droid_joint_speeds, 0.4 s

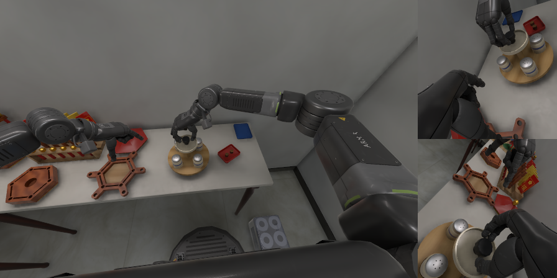R joints 83 20 -93 81 102 -50 -32, 475 49 170, 0 0 -100, 6 100 0, 36, tips 15 21 124, 23 72 125, 7 72 125, -10 41 66, -21 40 59. L joints 81 73 -88 117 83 -47 2, 425 259 203, 0 0 -100, -74 67 0, 72, tips 15 12 123, 16 -106 124, 7 -44 74, -10 -40 66, -22 -39 60. Torso joints 346. Base. Head -6 50. Camera 73 -6 653, 63 -7 -78, -10 -99 0

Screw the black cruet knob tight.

[-0.17, -0.55, 0.42, -1.04, 0.37, -1.27, -1.95, 0.73, 0.000, 0.013, 0.000, 0.000, -0.013, 0.000, 0.000, -0.016, 0.000, 0.000, 0.000, 0.000, 0.000, 0.000, 0.000, -0.01, 0.00, 0.00, 0.00, -0.01, 0.01, 0.00, 0.25, 0.000, 0.000, 0.000, 0.000, 0.000, 0.000, 0.000, 0.000, 0.000, 0.000, 0.000, 0.000, 0.000, 0.000, 0.000, 0.003, 0.000, 0.000, 0.000, 0.00, 0.00]
